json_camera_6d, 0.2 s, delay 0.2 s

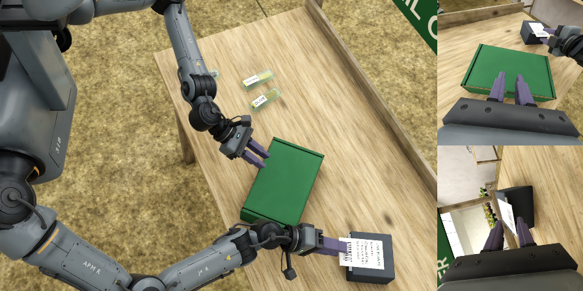R 313 272 1214, 93 24 27, -35 42 84, 30. L 122 40 1293, 76 56 32, -41 80 -43, 24. Base. Camera 1289, -2 -48 -88
{"right": {"position": [0.313, 0.272, 1.214], "rotation": [-0.089, 0.875, -0.477, -0.351, 0.420, 0.837], "gripper": 0.030}, "left": {"position": [0.122, 0.040, 1.293], "rotation": [0.501, -0.194, -0.843, -0.414, 0.802, -0.430], "gripper": 0.024}, "base": [0.000, 0.000, 0.000]}

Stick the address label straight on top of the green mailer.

{"right": {"position": [0.325, 0.273, 1.213], "rotation": [-0.089, 0.874, -0.477, -0.351, 0.420, 0.837], "gripper": 0.031}, "left": {"position": [0.121, 0.040, 1.293], "rotation": [0.501, -0.194, -0.843, -0.414, 0.802, -0.430], "gripper": 0.024}, "base": [0.000, 0.000, 0.000]}
